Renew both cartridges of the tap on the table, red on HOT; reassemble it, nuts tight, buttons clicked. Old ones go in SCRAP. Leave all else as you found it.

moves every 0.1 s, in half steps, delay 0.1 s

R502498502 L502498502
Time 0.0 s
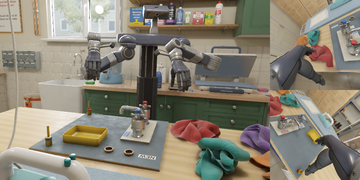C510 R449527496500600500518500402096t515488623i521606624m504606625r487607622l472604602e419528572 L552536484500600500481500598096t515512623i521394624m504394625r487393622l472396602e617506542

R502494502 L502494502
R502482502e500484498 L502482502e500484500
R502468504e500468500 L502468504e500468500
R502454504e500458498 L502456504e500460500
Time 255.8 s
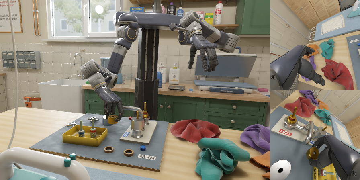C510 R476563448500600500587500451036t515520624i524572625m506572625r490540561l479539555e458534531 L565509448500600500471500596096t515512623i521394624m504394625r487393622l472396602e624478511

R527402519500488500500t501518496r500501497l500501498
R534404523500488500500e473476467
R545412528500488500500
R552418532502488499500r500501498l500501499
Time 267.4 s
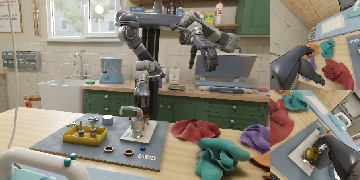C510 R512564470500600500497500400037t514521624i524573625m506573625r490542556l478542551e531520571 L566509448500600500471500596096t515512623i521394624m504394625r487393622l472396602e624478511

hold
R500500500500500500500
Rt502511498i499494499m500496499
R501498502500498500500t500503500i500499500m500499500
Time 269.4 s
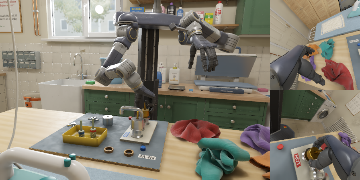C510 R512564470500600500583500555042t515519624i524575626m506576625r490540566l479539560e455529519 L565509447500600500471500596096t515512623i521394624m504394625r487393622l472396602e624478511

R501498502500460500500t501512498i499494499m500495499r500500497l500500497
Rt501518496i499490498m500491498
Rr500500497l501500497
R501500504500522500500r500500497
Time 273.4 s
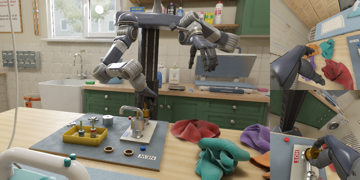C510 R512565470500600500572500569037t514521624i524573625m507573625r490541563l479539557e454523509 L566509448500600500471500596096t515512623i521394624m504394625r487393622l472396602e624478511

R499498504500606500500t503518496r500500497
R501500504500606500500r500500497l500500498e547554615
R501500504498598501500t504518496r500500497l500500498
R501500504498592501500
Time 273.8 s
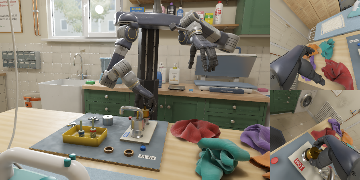C510 R512565470500600500600500498036t513521624i524573625m507573625r490541560l479540554e460535532 L565509448500600500471500596096t515512623i521394624m504394625r487393622l472396602e624478511

R501498502500584500500t504518496r500501497l500501498
R502498499500576500500e663504570
R503498501501574502500e644486563
R503498503501584502500m499492498r499501499l500501499
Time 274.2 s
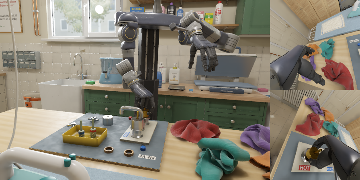C510 R512565470501600500580500440037t515520625i524572625m507572625r491541557l479541552e491541552 L566508448500600500471500596096t515512623i521394624m504394625r487393622l472396602e624478511

R501500504499596503500
R501500504499602503500e629428570
R501500504499602503500
R501498502498570501500e592430525
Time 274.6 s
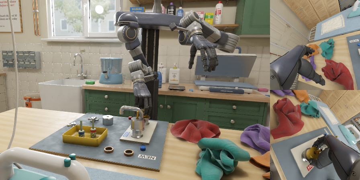C510 R512565470500600501519501402036t515521624i524573625m506572626r490542556l478541551e519529567 L566508448500600500471500596096t515512623i521394624m504394625r487393622l472396602e624478511

R501498502498528501500
hold
hold
R501500502500498500500t502517497i499492499r500501499
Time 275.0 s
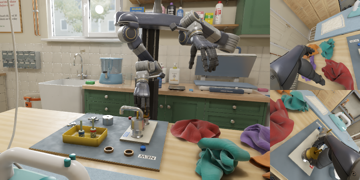C510 R512565470500600500497500400036t515521624i524573625m506572626r490542556l478541551e532520571 L566509448500600500471500596096t515512623i521394624m504394625r487393622l472396602e624478511

R501500502500494500500t501508499i499496500m500496499
R501498502500490500500t500499500i500501500m500501500r500499500
R501500502500482500500t500498500i500502500m500502500r500499500
R501500502500448500500t500497500i500503500m500503500
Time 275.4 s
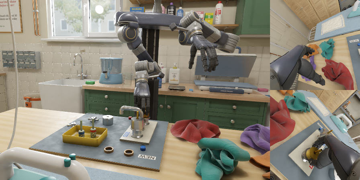C510 R512565470500600500503500400039t515519625i524574626m506574626r490542556l478542551e530521570 L566509448500600500471500596096t515512623i521394624m504394625r487393622l472396602e624478511

R499500503500414500500t500497500i500504500m500504500e390578457
R496498501500398500500t500496500m500505500r500500503l500499501
R498498501500394500500m500503500r500499503l501498505
R500498500500402500500r500499507l500499504
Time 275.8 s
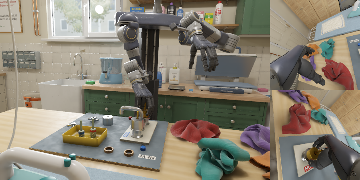C510 R513565470499600500561500421048t515515625i524578626m506579626r490541557l478541552e510535563 L566508448500600500471500596096t515512623i521394624m504394625r487393622l472396602e624478511

R499500503501412497500l500499503e337518417
R497502505502414499500r500500503l500500502
R494504508503408501500r500500502
R499500504502400499500r500500502l501500502
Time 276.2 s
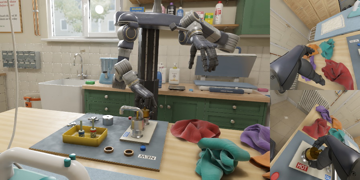C510 R512565470499600500598501478049t515514625i524578626m506579626r490541563l478540556e475540545 L566509448500600500471500596096t515512623i521394624m504394625r487393622l472396602e624478511

R500498500501398497500r500500502
R502498499501396497500t500507500i500494500m501494500r500500502l501499503
R503498501500396500500t500511500
R503496501500412500500t500505500i499494500m500494500
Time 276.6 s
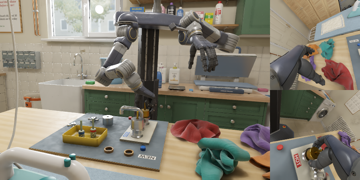C510 R512565470499600500589500545047t515516625i524577626m506578626r490540565l479539558e455529520 L565509447500600500471500596096t515512623i521394624m504394625r487393622l472396602e624478511

R501498502499454498500t500499500i499500500m500494500
Rt500506498i499496499m500496498r500500499l500501499
R497498505500502500500t500514497i499493498m500495497r500500497l500500498
R499498503501520502500t501516497i500493499m500495498l501500497
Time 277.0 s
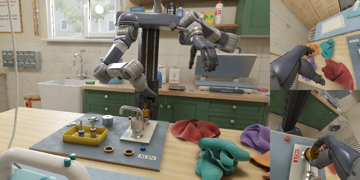C510 R513565470500600500565500576038t515520624i523573625m506573626r490540566l479539559e455523508 L566509448500600500471500596096t515512623i521394624m504394625r487393622l472396602e624478511

R499500503500560500500t501514497r500500497l501500497e494526552
R499498504500594500500t502515497i499493499m500493498r500500497
R499498504500608500500r500500497l500500498
R501500504498606501500t504516497i499491498m500492498r500500497l500500498
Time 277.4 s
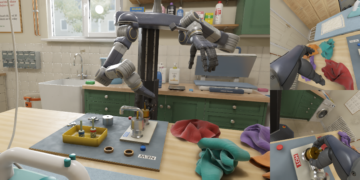C510 R512565470500600500594500535037t513521624i524573625m506573625r490540562l479539556e455529520 L565509447500600500471500596096t515512623i521394624m504394625r487393622l472396602e624478511

R501500504498598501500t504517496m500491497r500500497l500500498
R501500504500590500500i499491498l500501498
R503498501500582500500t504517496r500501497l500501498
R502496499498576501500e661502571
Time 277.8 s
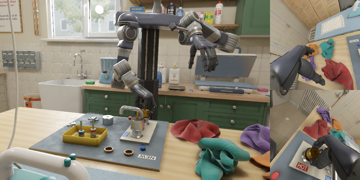C510 R512565470501600500593499464037t514521624i525573625m507573625r490540559l479540553e473540545 L565508448500600500471500596096t515512623i521394624m504394625r487393622l472396602e624478511

R503498501499574503500e641484562
R503498503501586502500m499494498r499501499l500501499
R501500504501598502500
R501500504501604502500e629426568
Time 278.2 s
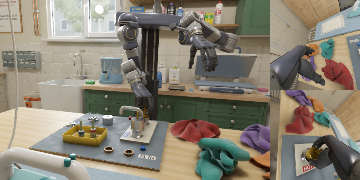C510 R512565470501600500554500416037t515520624i525572625m506572625r490541557l478541551e506537560 L565509448500600500471500596096t515512623i521394624m504394625r487393622l472396602e624478511

R501500504499600503500t502516497i498493499m500495499r500501499
R501498504499564503500t501506499i499497499m500498499
Rt500499500i501500500m501500500r500499500
R501498502498496501500t501497500i501501500m500501500r500499501
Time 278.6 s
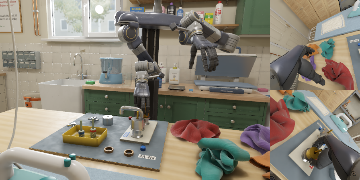C510 R512565470500600500500500400037t514521624i524573625m506573625r490542556l478541551e529521570 L566509448500600500471500596096t515512623i521394624m504394625r487393622l472396602e624478511

R501498502500486500500t501497500i500503500m500502500e488512495
R501500502500456500500t500496500i500504500m500504500
R501502502500418500500t500497500e399576461
R498500501500398500500i500502500r500500501l500499501
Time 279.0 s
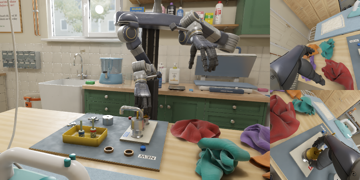C510 R513565470500600500522500403045t515516624i525577625m506576625r490541557l478541551e524525570 L566509448500600500471500596096t515512623i521394624m504394625r487393622l472396602e624478511

R498498501500394500500m500502500r500500503
R498498501500400500500i499501500r500499503l501499505
R499500503502410499500i499501500r500499507l501499504
R498500507502414499500e332500415
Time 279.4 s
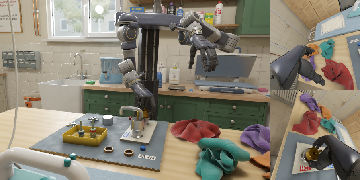C510 R512565469499600499583500444048t515515624i524578625m506578625r490541560l479540554e494540555 L565509447500600500471500596096t515512623i521394624m504394625r487393622l472396602e624478511

R498502507502410499500l500500502
R495502506502406499500r500500502l500500502
R501498502501400497500
R500498500501396497500t500504500i500496500m500496500l500500502
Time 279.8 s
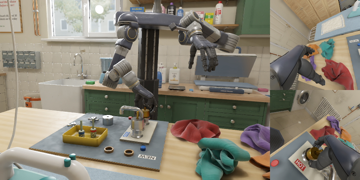C510 R512565470499600500600501501049t515515624i524578625m506579625r490540565l478539557e462536535 L565508448500600500471500596096t515512623i521394624m504394625r487393622l472396602e624478511

R502498499500396500500t500507500i500493500m500493500
R503498501500404500500t500505500i500498500m500498500
R501498504500442500500t501510498i499496499m500497499r500501498l501500498
R499498503499482498500t501515497i499494499m500495498r500500497
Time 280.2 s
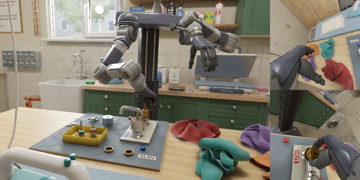C510 R512565470499600500567500574040t515519624i524575625m506575625r490540566l478539559e455525510 L566509447500600500471500596096t515512623i521394624m504394625r487393622l472396602e624478511

R499498504i499493499r500500497l501501497
R501498504500510500500t500515497i499491499m500492498r500500497e494498502
R501498504501548502500r500500497l500500498
R501500504500586500500t501516497r500500497l500500498
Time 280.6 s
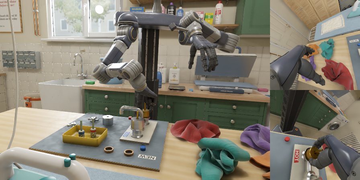C510 R512565470500600500570500571037t514521624i523573625m506573624r490540562l479540556e454523509 L565509448500600500471500596096t515512623i521394624m504394625r487393622l472396602e624478511

R501500504500604500500t502516497r500500497l500500498
R501500504498606501500
R501500504498600501500t503516497r500501497l500501498
R501500502500594500500
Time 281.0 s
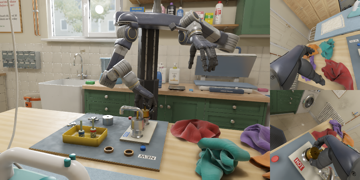C510 R512565470500600500600500502037t513521624i523573625m506573624r490540559l479540553e459535531 L565508448500600500471500596096t515512623i521394624m504394625r487393622l472396602e624478511

R503500501500586500500
R502498499498578501500r500501499l500501499
R502498499499572503500e644488563
R503500501501580502500
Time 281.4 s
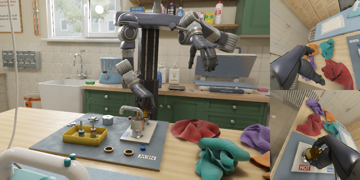C510 R512565470501600500581499442037t515520624i524573625m506572624r490541557l478542551e490541552 L565508448500600500471500596096t515512623i521394624m504394625r487393622l472396602e624478511

R501500504501594502500t501518496m500495499r499501499
R501500504501602502500
R501502504499604503500e627416556
R501500504499578503500
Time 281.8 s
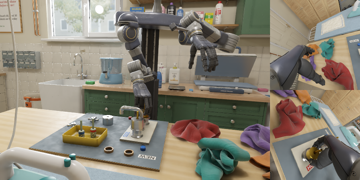C510 R512565470501600501523501403037t514521624i524573625m506572624r490542556l478542551e518530566 L566509448500600500471500596096t515512623i521394624m504394625r487393622l472396602e624478511

R501500502499536503500
hold
hold
Rt504517496r500501500
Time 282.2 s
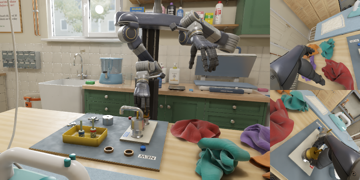C510 R512565470500600500497500400037t514521624i524573625m506573625r490542556l478542551e531520571 L566509448500600500471500596096t515512623i521394624m504394625r487393622l472396602e624478511

Rt502508498i500496499m500497499
R501500502500496500500t499500500i500499500m500500501r500499500
R501500502500492500500t499499500i500502500m500502500r500499500
R501500502500490500500t499498500i500503500m500503500
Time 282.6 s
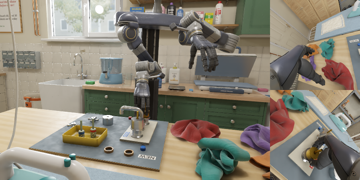C510 R512565470500600500499500400039t514519624i524573625m506573625r490542556l478542551e531521571 L566509448500600500471500596096t515512623i521394624m504394625r487393622l472396602e624478511

R499500503502466499500t500497500i500504500m500504500
R499500503502428499500t500497500i500504500m500504500e410568468
R498498501500404500500t500497500m500502500r500500501l500499501
R498498501499394498500r500498503l500500503
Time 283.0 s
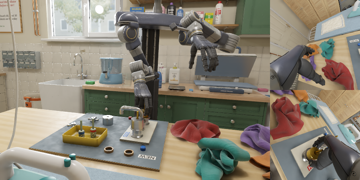C510 R513565470499600500535501406047t514516624i524578625m506578625r490542556l478542551e520529568 L566508448500600500471500596096t515512623i521394624m504394625r487393622l472396602e624478511

R498500501499394498500t501499500m500501500r500499506l500499504
R499500503500398500500m501501500r500499504l501497504
R499500504502400499500r500500503l501498504
R499500504502398499500r500500502l501499503
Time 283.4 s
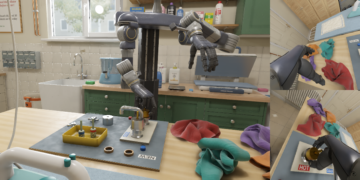C510 R513565470499600499591501459049t515515624i524579625m506579625r490540561l478539556e488541551 L565509447500600500471500596096t515512623i521394624m504394625r487393622l472396602e624478511

R499498504502396499500r500500502
R499498503502396499500r500500502l500500502
R500498500501396497500t500507500i500493500m500494500r500500503
R501498502501394497500t500502500i500499500m500499500e467440384
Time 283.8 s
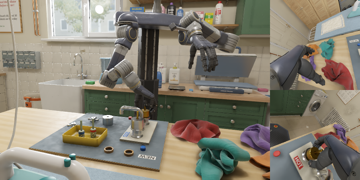C510 R512565470499600500594501535048t515515624i524578625m507579625r490540564l478539559e460534527 L565509448500600500471500596096t515512623i521394624m504394625r487393622l472396602e624478511

R501498502500412500500t501507500i500497500m500497500r500501500l501500500e479442402
R501498502500454500500t501513498i499494499m500495499r500500497l501500497e487462445
Rt501518496i499491498m499491498r500500497
R501498504499502498500r500500497
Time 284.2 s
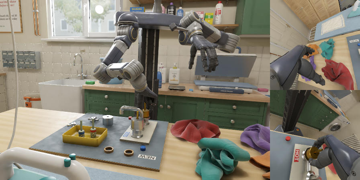C510 R512565470499600500564500577038t516521624i524574625m507575625r490540564l479539558e455523508 L566509447500600500471500596096t515512623i521394624m504394625r487393622l472396602e624478511

R501500504500520500500t500516497i499491499m500492498r500500497l501500498
R501500504500562500500l501501498e492528555
R501498504500594500500t502516497r500500497l500501498
R501500504498606501500l500500498e535560617
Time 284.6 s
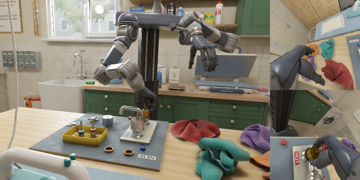C510 R512565470500600500585500553037t514521624i524573625m506574625r490540561l479540555e454526514 L565509447500600500471500596096t515512623i521394624m504394625r487393622l472396602e624478511

R501500504498606501500r500501497l500500498
R501500504500600500500
R503500501500594500500
R502498499500588500500r500501498l500501499
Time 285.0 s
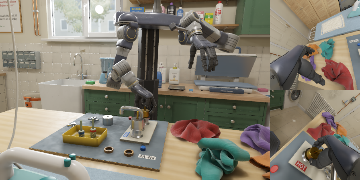C510 R512565470500600500598500478037t514521624i524573625m506574625r490541558l479540553e467538540 L565508448500600500471500596096t515512623i521394624m504394625r487393622l472396602e624478511

R502498499498582501500e658498576
R503500501499584503500
R503502503501594502500t502518496m500495499r499501499l500501499
R501502504501602502500e630438572
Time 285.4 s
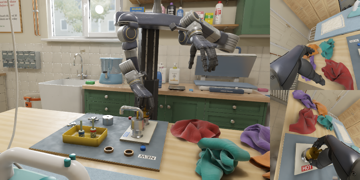C510 R512565470500600500563500423037t514520624i524573625m506572624r490542556l478541552e501538558 L566509448500600500471500596096t515512623i521394624m504394625r487393622l472396602e624478511

R501502504501602502500
R501502504501588502500t502512498i499495499m500497499e611420538
R503500501499548503500t500502500i500499500m500499500
R503500501499510503500t500498500i500501500m500501500
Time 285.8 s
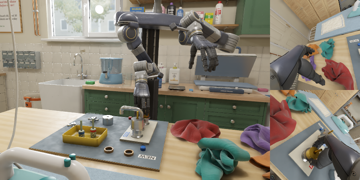C510 R512565470501600500504500400037t514521624i524573625m506573625r490542556l478542551e528523570 L566508448500600500471500596096t515512623i521394624m504394625r487393622l472396602e624478511

R501502502500490500500t501498500i500502500m500502500
R501502502500474500500t501497500i500504500m500503500
R501502502500440500500t500496500i500505500m500505500r500499501l500499501e423558476
R499500503500408500500t500497500m500503500r500499504l500500503
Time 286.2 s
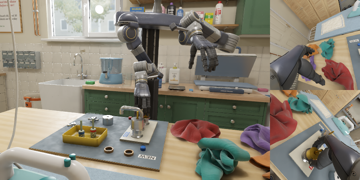C510 R513565470500600500512500401044t515517625i524576626m506575625r490542556l478542551e526524570 L566509448500600500471500596096t515512623i521394624m504394625r487393622l472396602e624478511

R499498503500394500500m500502500l500499504e367574431
R499498503500394500500r500499506l501497504
R499500503502398499500l501498504
R499500503502400499500r500500504l501499504
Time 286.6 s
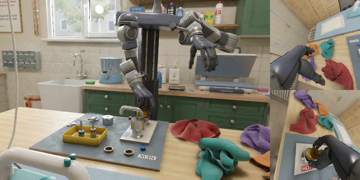C510 R513565470499600499578500437049t514515625i524579626m506578625r490541562l478539556e500539558 L566509448500600500471500596096t515512623i521394624m504394625r487393622l472396602e624478511

R497500505502398499500r500500502
R499500504502394499500r500500502
R499500503502394499500r500500502
R501498502501394497500t501505500i500496500m500496501
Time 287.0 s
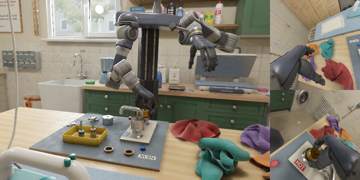C510 R512565470499600500599501510049t514515625i524579626m506578625r490541565l478539559e466538536 L565509448500600500471500596096t515512623i521394624m504394625r487393622l472396602e624478511

R501498502499394498500t501507500i500492500m500493501
R501498502500404500500t501506499i500497499m500498499r500500499e479442395
R501498502500442500500t500502500i500497500m500499500r500499500e484456431
Rt500504499i499497500m500496499
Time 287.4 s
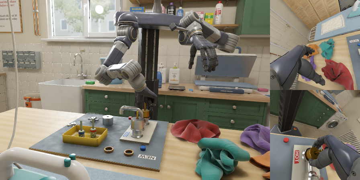C510 R512565470499600500567501574040t516519624i524574625m506575625r490541565l479539559e456526511 L566509447500600500471500596096t515512623i521394624m504394625r487393622l472396602e624478511

Rt500510498i499493499m500492498r500500498l500500498
R499500504500510500500t500517496i499491498m500490497r500500497l501500497
R501500502500544500500r500500497e493518536
R501498502500572500500t501517497i499492499r500500497l501501497
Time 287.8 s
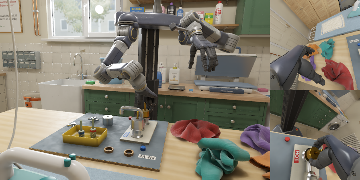C510 R512565470500600500570500571037t514520624i524572625m506573625r490540563l479539557e455524509 L566509448500600500471500596096t515512623i521394624m504394625r487393622l472396602e624478511

R501498502500554500500r500500497
R501498502500520500500t502516497r500500497l500501498
Rt503517497r500501497l500500498
hold
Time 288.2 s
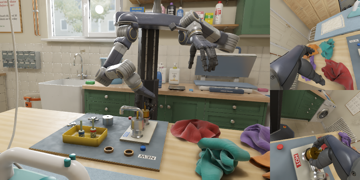C510 R512565470500600500589500546037t514521624i524572626m507573625r490540560l479540554e455529519 L565508448500600500471500596096t515512623i521394624m504394625r487393622l472396602e624478511

Ri499492498r500501498l500501498
hold
R501498502500502500500t503525493i498487497m499487496r500501498
R501498502500504500500t503530491i498485496m499484495l500501499
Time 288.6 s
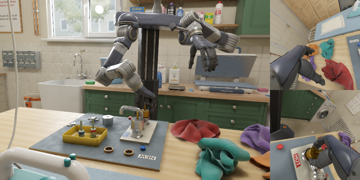C510 R512565470500600500589500546037t515521624i524573625m507573625r490541558l478541552e455529519 L565509448500600500471500596096t515512623i521394624m504394625r487393622l472396602e624478511

R501498502500510500500t504531490i498483496m499483495r500501499
R501498502500520500500r500501499
R501498502498532501500
R501500504498544501500
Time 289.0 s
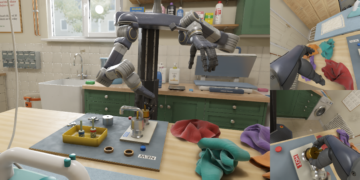C510 R512565470500600500593500536035t515522624i524572625m506572625r490542556l478542551e456531521 L565509447500600500471500596096t515512623i521394624m504394625r487393622l472396602e624478511

R499500504500550500500
R501498502500550500500
R501500502500550500500
R501500504500552500500
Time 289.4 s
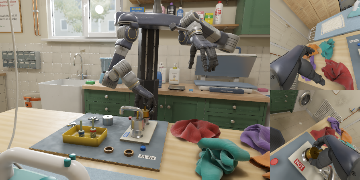C510 R512565470500600500600500500035t516521624i524572625m505572625r490542556l478542551e462536533 L565509448500600500471500596096t515512623i521394624m504394625r487393622l472396602e624478511

R501500504500552500500
R501500504498550501500
R501498502498550501500
R501498502500552500500
